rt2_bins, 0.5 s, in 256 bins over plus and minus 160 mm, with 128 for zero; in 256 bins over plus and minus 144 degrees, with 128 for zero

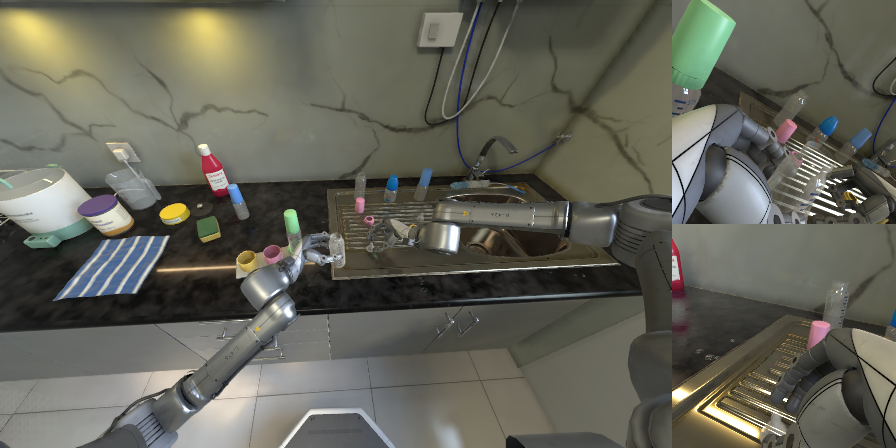R 628 -144 887, 6 55 -83, 97 18 18, 28, tips 15 28 134, 26 72 136, 7 73 135, -11 43 71. L 550 -15 956, 19 -93 -31, -98 -20 0, 33, tips 15 -26 133, 26 -75 135, 7 -77 134, -11 -75 131. Camera 137 -3 1467, 71 -2 -70, -3 -100 0

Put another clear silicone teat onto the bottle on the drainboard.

0 128 131 116 128 128 128 255 128 132 127 128 123 128 128 124 128 128 128 127 128 128 128 128 128 128 210 128 127 128 128 128 128 128 128 128 128 128 128
